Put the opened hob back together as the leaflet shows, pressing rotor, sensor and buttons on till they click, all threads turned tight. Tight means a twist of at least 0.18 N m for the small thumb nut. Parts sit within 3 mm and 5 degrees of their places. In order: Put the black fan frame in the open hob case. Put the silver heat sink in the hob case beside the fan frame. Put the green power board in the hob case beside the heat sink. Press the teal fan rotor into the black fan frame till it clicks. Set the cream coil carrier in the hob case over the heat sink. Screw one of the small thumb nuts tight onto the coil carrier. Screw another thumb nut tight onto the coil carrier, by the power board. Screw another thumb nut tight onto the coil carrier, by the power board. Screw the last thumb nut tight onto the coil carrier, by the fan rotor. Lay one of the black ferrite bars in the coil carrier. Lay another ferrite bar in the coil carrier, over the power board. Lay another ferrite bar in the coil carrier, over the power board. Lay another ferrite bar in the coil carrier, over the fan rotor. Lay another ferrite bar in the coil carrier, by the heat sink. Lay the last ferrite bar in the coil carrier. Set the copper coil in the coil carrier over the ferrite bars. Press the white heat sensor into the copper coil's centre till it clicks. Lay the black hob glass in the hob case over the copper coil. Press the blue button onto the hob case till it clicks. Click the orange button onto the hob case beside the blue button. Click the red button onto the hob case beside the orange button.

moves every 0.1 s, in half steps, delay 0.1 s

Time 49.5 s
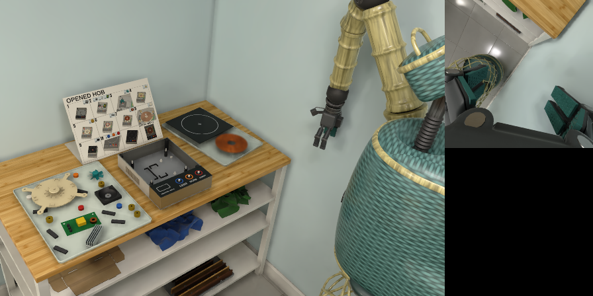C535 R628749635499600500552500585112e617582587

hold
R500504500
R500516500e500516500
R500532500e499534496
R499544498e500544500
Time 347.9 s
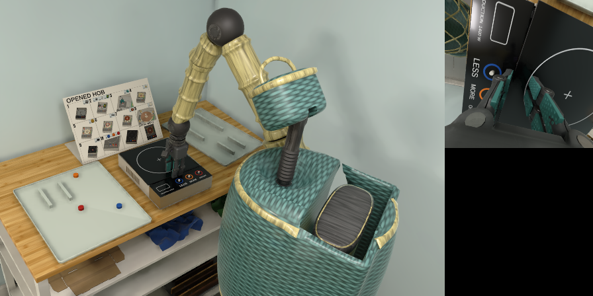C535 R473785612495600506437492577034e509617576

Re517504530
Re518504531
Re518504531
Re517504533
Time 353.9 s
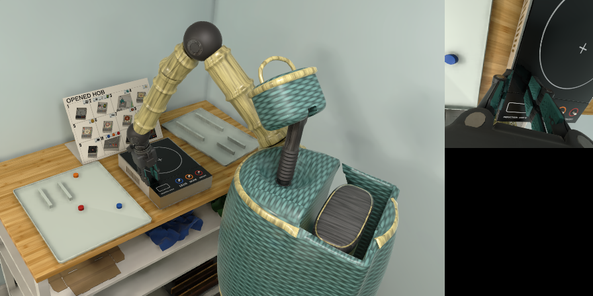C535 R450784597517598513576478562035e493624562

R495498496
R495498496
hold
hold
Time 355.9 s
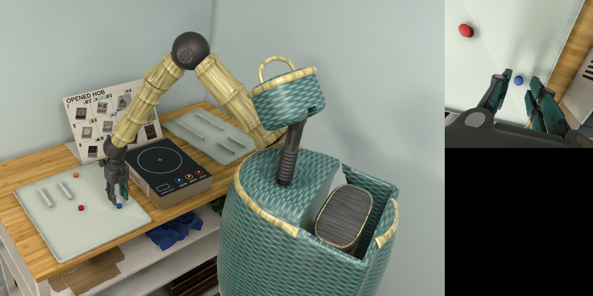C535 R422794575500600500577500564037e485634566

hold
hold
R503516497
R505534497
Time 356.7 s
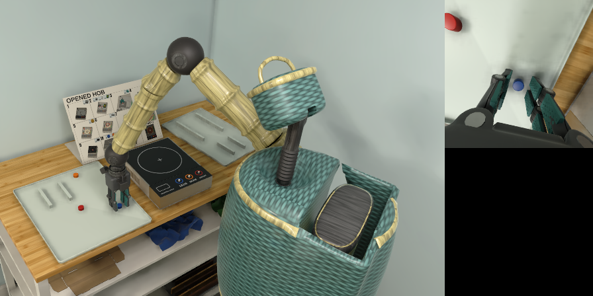C535 R423802575500600499577500564037e481639567

hold
R500500500500500500463
hold
hold
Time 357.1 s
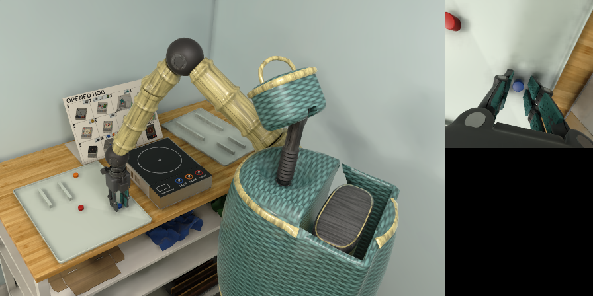C535 R423802575500600500577500564031e481640566

hold
hold
hold
R503478500
R509454502
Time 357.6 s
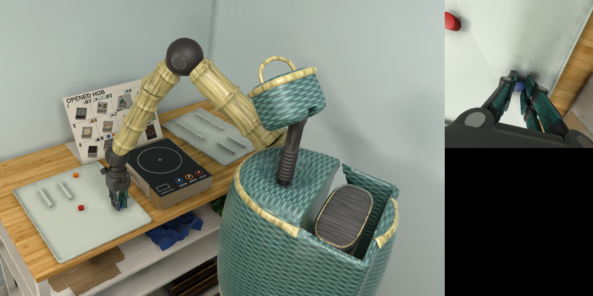C535 R423802575500600500577500564018e481640566

R532434514
R558426528
R584438540
R603456548
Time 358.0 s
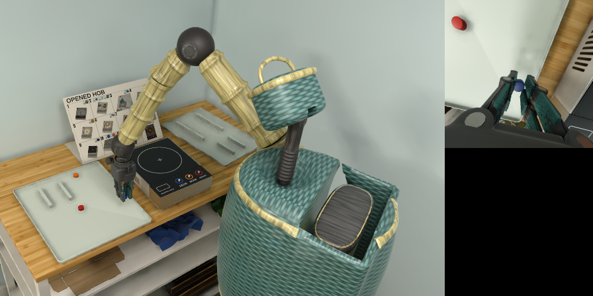C535 R430789578499600500577500564018e491629567

R609468550
R611472552
R612474553e582462543
R611476552e583466541
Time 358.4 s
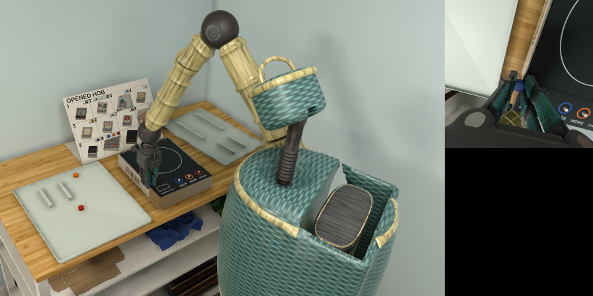C535 R453781589499600500577501564018e508617575

R602482547e571472531
R587488540e556480524
R559500526e530492517
R533512517e505504510
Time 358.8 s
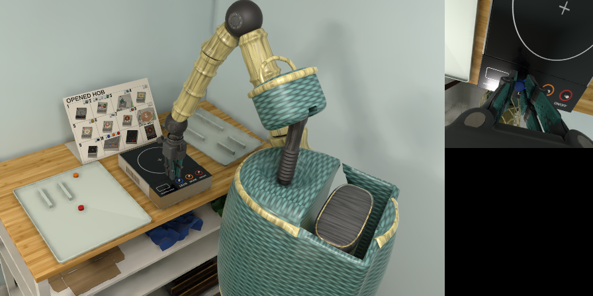C535 R473777598499600500577501564018e525611583

R512520508e488510505
R502518501e485510503
Re489506501
R501502498
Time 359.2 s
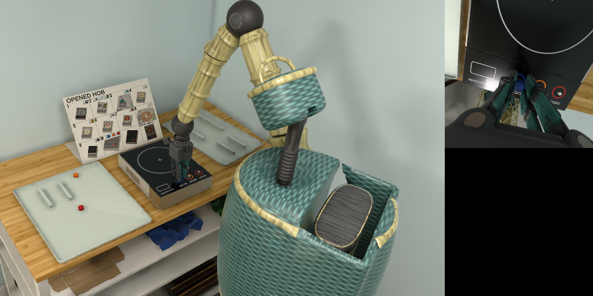C535 R480780601500600500577500564018e524612585

hold
hold
hold
hold
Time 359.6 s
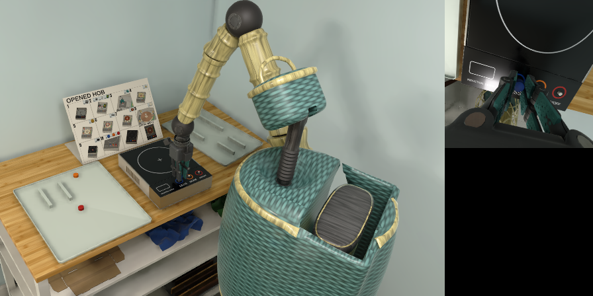C535 R480781601500600500577500564018e524612585

hold
R498510499
R496520499
R497522500
R500516500
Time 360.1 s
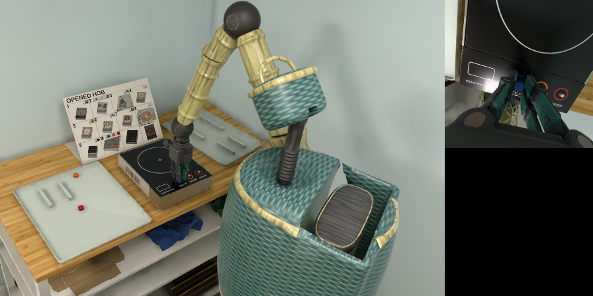C535 R480783601500600500577500564018e521614586

R500514500
R500512500
hold
hold
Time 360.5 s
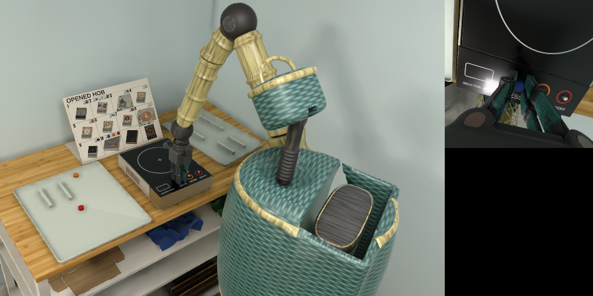C535 R480785601500600500577500564018e520615586

R499510502
R499520502
R499528502
R499536502
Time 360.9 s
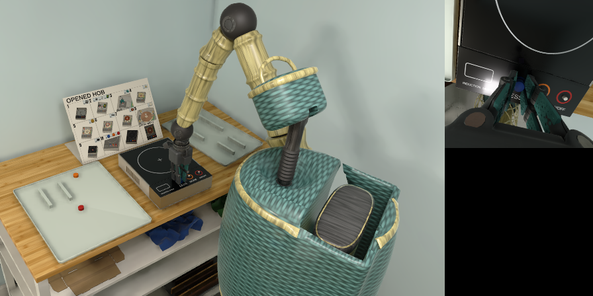C535 R480785601500600500577500564018e519615586

hold
hold
hold
R500514500
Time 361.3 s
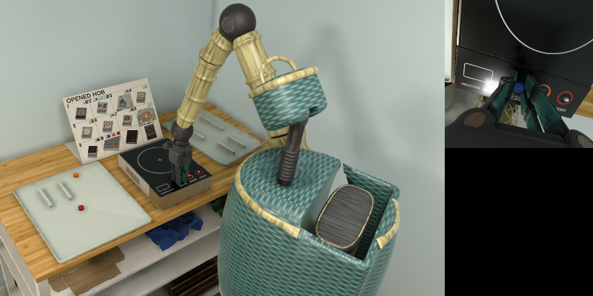C535 R480786601500600500577500564018e519616587

R499498502
R500496500
hold
R500500500
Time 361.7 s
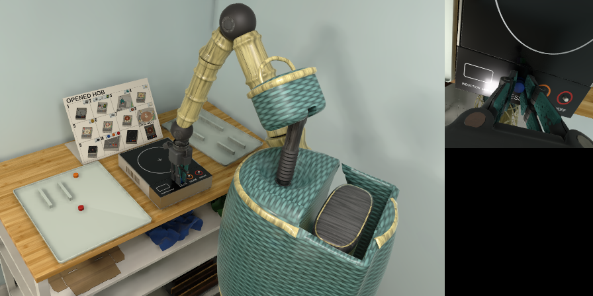C535 R479785601500600500577500564018e520615586

hold
hold
R500486500
R500476500
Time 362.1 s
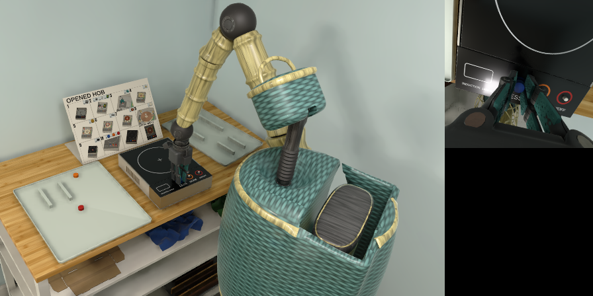C535 R480785601500600500577500564018e520615586

R500482500
hold
hold
hold
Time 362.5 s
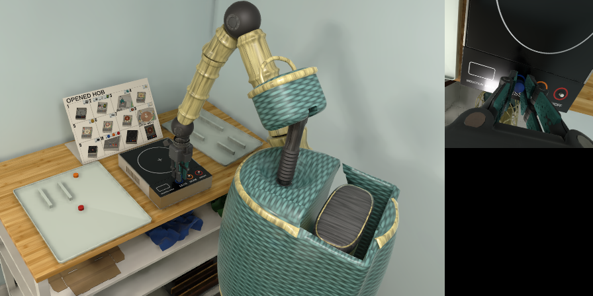C535 R480782601500600500577500564018e522613585

hold
R498508499
R498518499
R498522499
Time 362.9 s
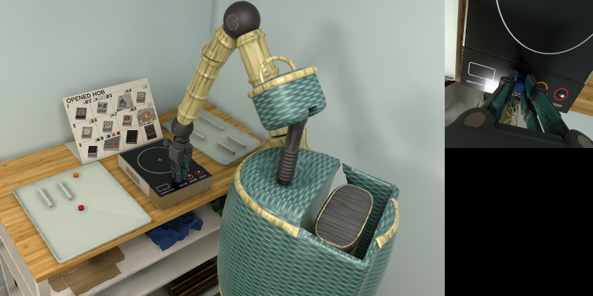C535 R480782601500600500577500564018e522614585

R500518500
R500516500500500500500
hold
hold
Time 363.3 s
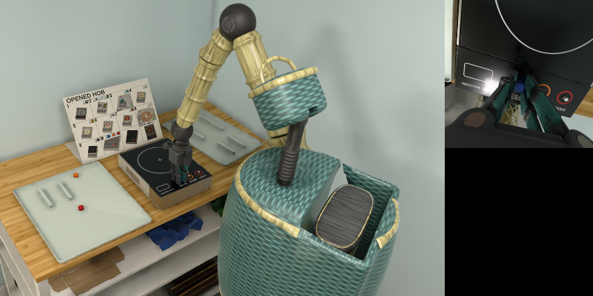C535 R480786601500600500577500564018e519616586

hold
R500512500
R500520500
R499528502
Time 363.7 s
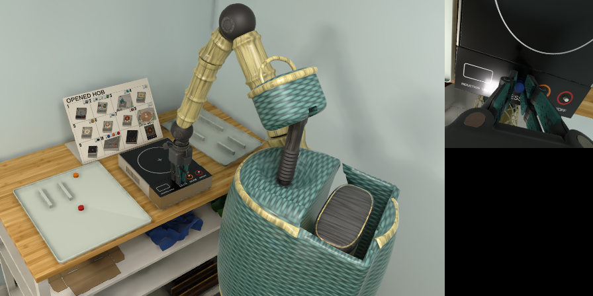C535 R480786601500600500577500564018e519616586

R500534500
R500536500
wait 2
R500526500
R500516500
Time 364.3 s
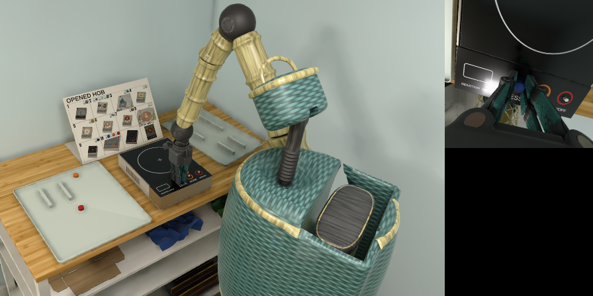C535 R480786601500600500577500564018e518616587

R500506500
R500498500
R500496500
hold
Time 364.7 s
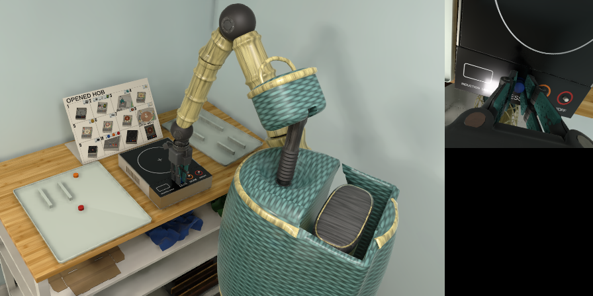C535 R480786601500600500577500564018e519616586

hold
R497500500
hold
hold
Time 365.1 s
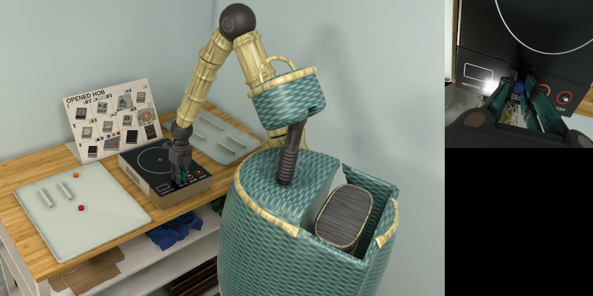C535 R479785601500600500577500564018e519615586

R500486500
R500476500
R500482500
hold
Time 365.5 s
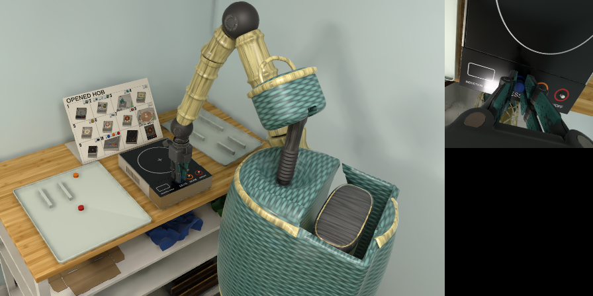C535 R480782601500600500577500564018e521614585

hold
hold
hold
hold
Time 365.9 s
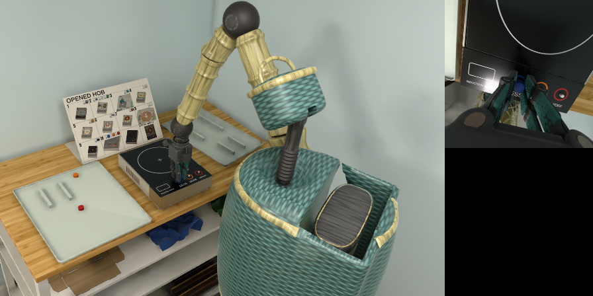C535 R479782601500600500577500564018e522613585

R498510499
R500520500
R500520500
R500516500
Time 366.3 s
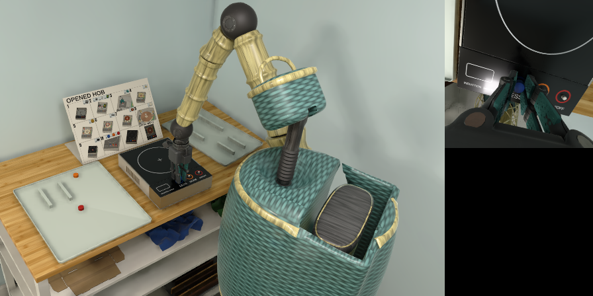C535 R479784601500600500577500564018e520615586

hold
hold
hold
hold
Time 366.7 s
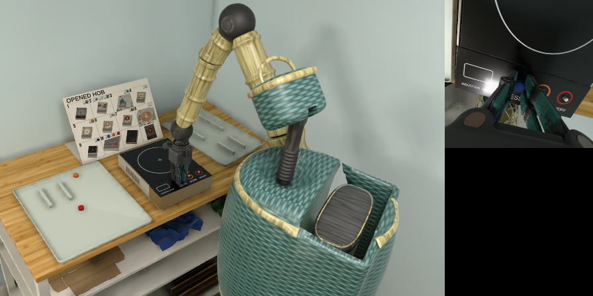C535 R480785601500600500577500564018e519616586

hold
R500506500500500500515
hold
hold
hold
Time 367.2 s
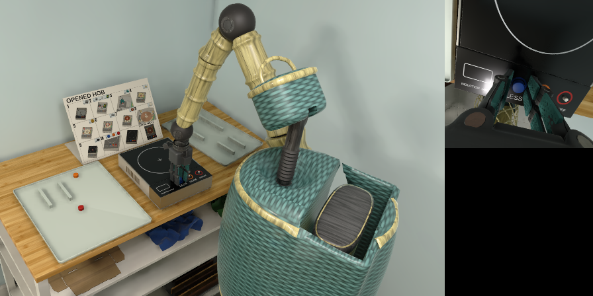C535 R480785601500600500577500564032e519616586

R498498499
R498484499
R500474500
R500472500
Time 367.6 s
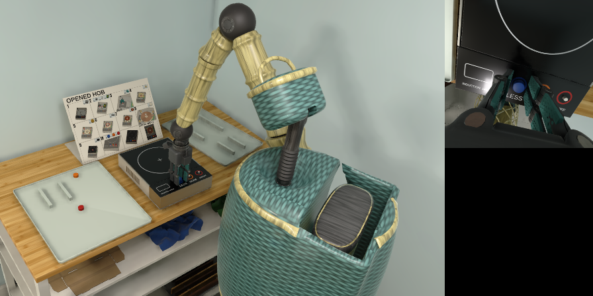C535 R479784601500600500577500564033e520615585

R500480500
R497490500
hold
hold
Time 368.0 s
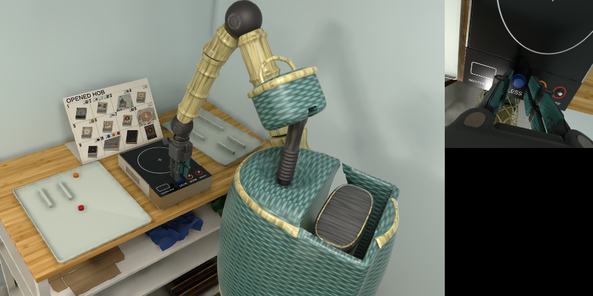C535 R479780601500600500577500564033e523612584

R501500498500500500480
hold
hold
hold
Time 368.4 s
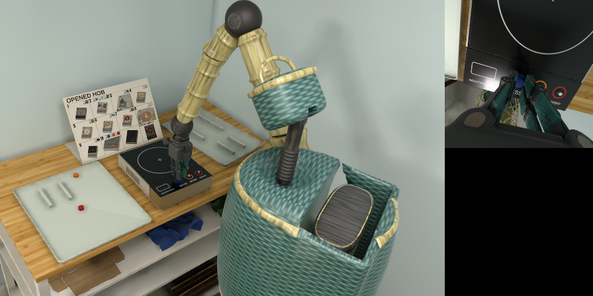C535 R479780601500600500577500564017e523612584

R500506500
R500514500
R500520500
R500522500
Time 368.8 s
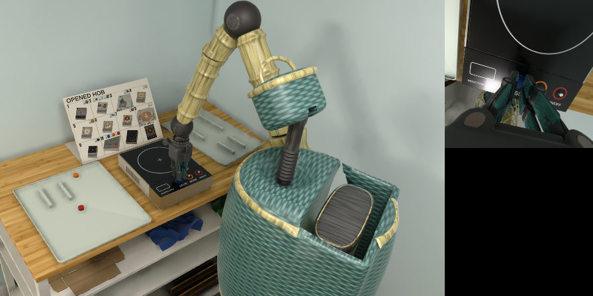C535 R479781601500600500577500564013e522613585

R500524500
R500532500
R500536500
R500538500
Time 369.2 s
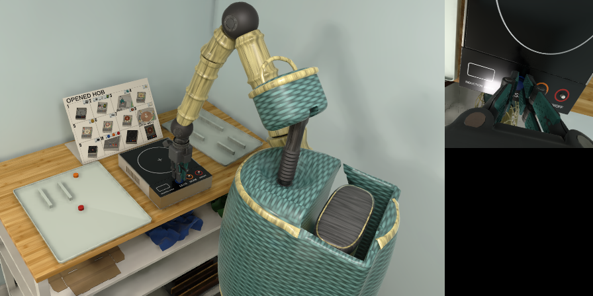C535 R479783601500600500577500564013e520614585

hold
hold
R500524500
R500512500
R500500500
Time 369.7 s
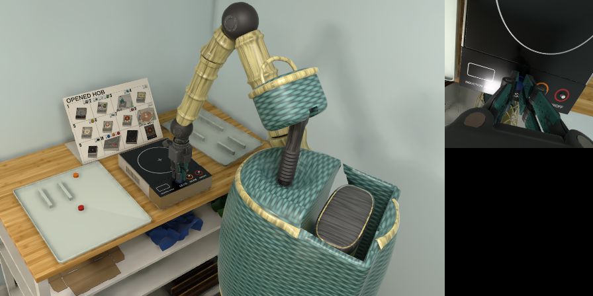C535 R479783601500600500577500564013e520614585

R500490500500500500522
R500488500
hold
hold
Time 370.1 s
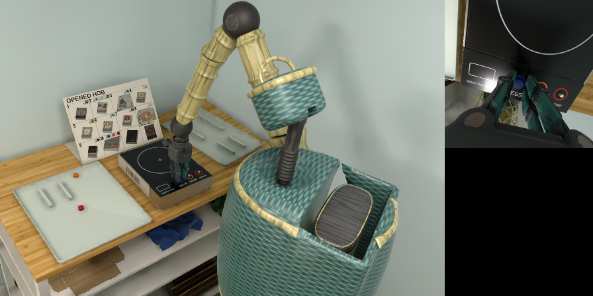C535 R479781601501600500577500564034e522613585

R498504499
R498514499
R501522498
R500516500
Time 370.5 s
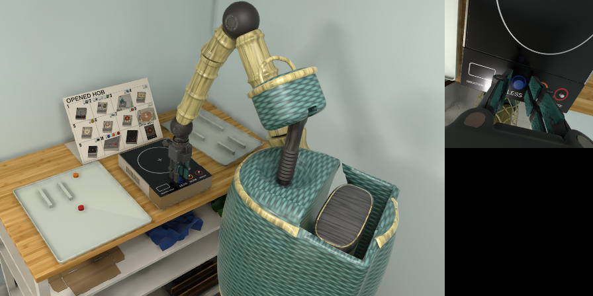C535 R479782601501600500577500564035e521614585

hold
hold
R501498498502500501465
hold
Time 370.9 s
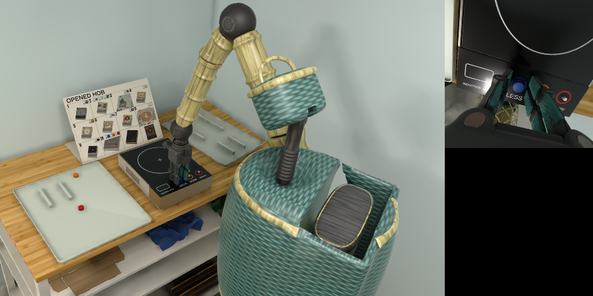C535 R479785601500600500577500564035e519615585

hold
hold
hold
hold
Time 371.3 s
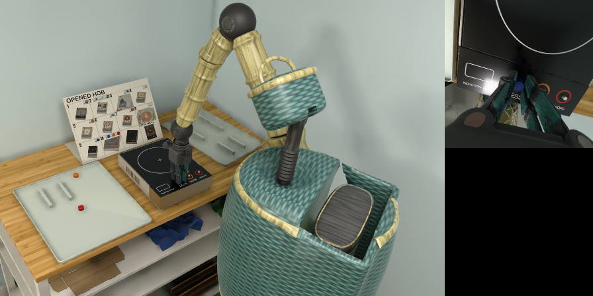C535 R480784601500600500577500564019e519615585

R499498502
R499496502
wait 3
R499496502500500500514
hold
hold
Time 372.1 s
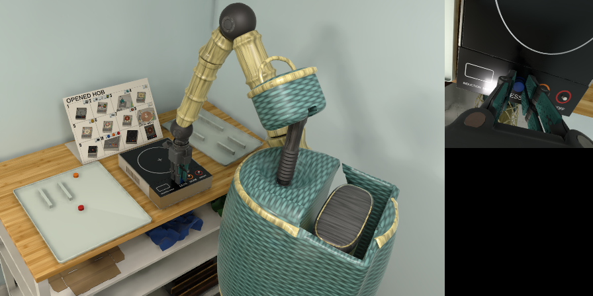C535 R479784601500600500577500564031e519615585

hold
hold
hold
R500478497
R496456499e541476495
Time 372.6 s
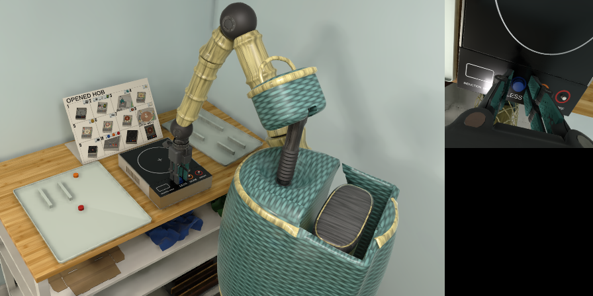C535 R479784601500600500577500564032e520615585

R480446502e544476495
R458450506500500500505e525484492
R422476512e483508499
R393506515e445532509
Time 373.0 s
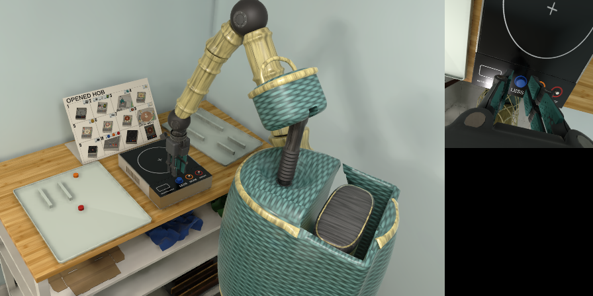C535 R475773602500600501577500564033e527610583

R379522516e429548513
R378524517e427552512
R380522519e427556509
R378522517
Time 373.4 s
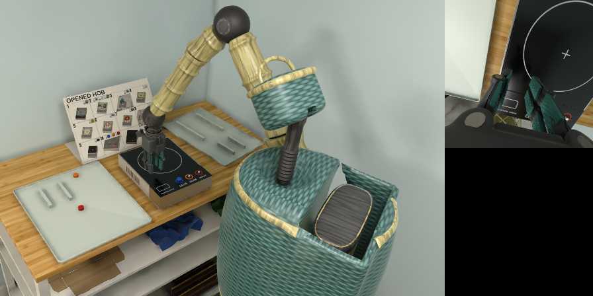C535 R450776605501600500577499564037e513619585

R376524516
R375524518
R375522518
R378522517
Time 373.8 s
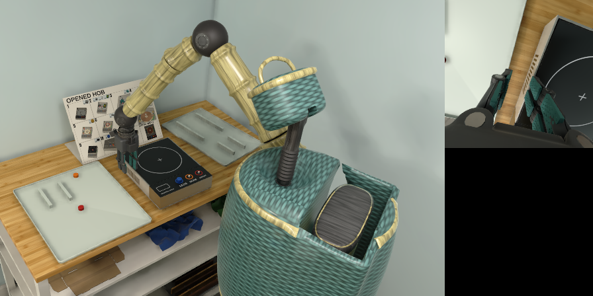C535 R423781609501600500577499564037e497633586

R378524517
R375524518
R375524518
R378524517e441600502
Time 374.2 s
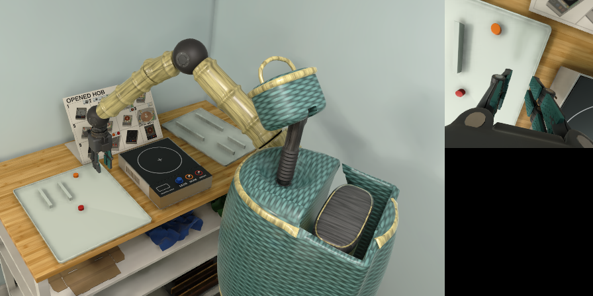C535 R399785612501600500577499564037e482650586

R393526515
R413526513
R447526507
R476524503
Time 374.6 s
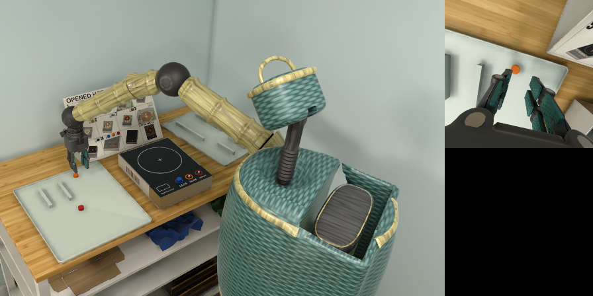C535 R373791616501600499577499563037e470672586

R493516502
hold
hold
hold
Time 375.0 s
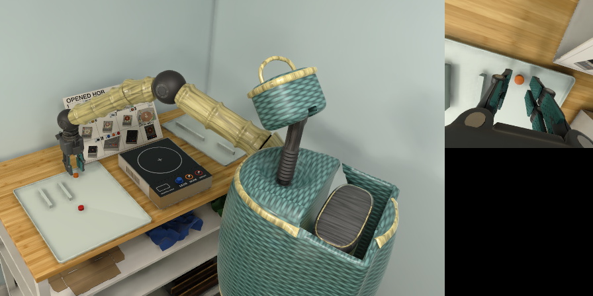C535 R369794616500600500577500564037e468677586

hold
R502514501
R499530502
R500536500
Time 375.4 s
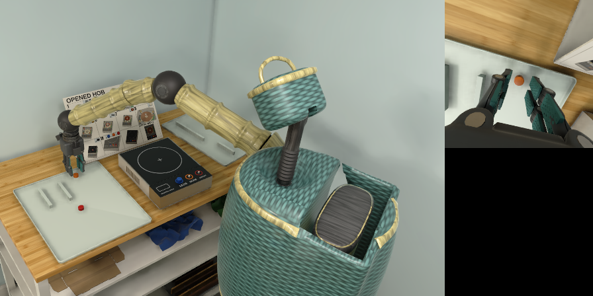C535 R369796617500600500577500564037e468677586

R500528500
R500514500
R498504499
hold
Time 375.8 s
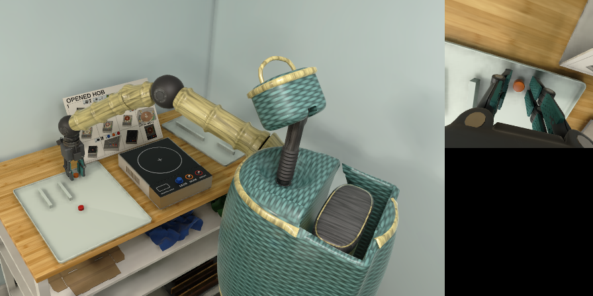C535 R369802617500600500577500564037e467681586

R501500498500500500463
hold
R500498500
hold
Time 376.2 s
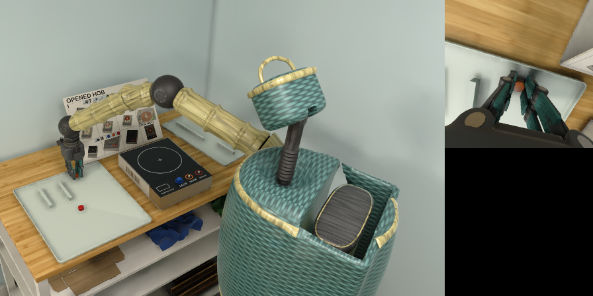C535 R369802617500600500577500564019e467681586

hold
hold
hold
R503478500
R510456498
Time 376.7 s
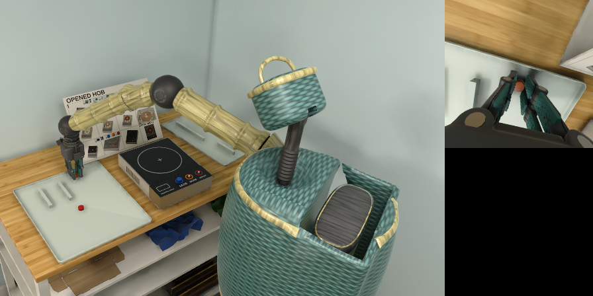C535 R369801617500600500577500564018e467681586

R537438497
R570434494
R599446495
R619466493e565398516
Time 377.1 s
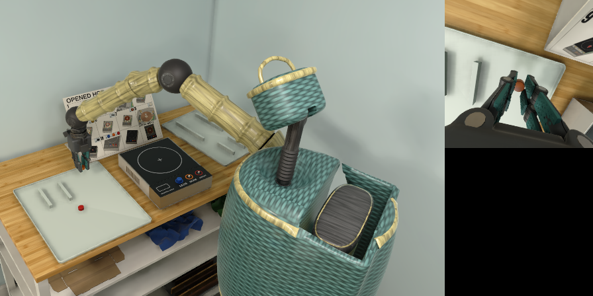C535 R377790616499600500577500564018e473666586

R627480492
R628484491
R628486491
R628486491
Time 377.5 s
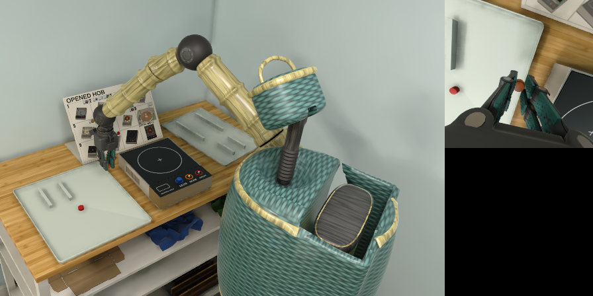C535 R404785615499600500577500564018e488645588

R628486491
R628484491
R628484491e572444508
R630486492
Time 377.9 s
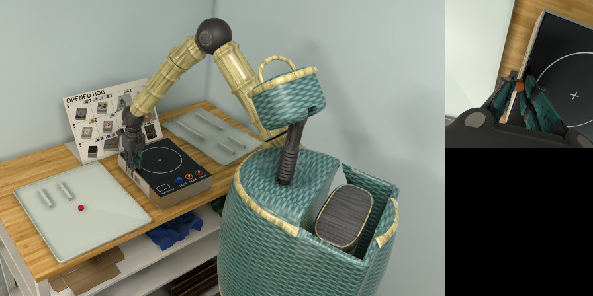C535 R435781612499600500577500564018e502629589

R627486492
R627486492
R626486491
R624488490
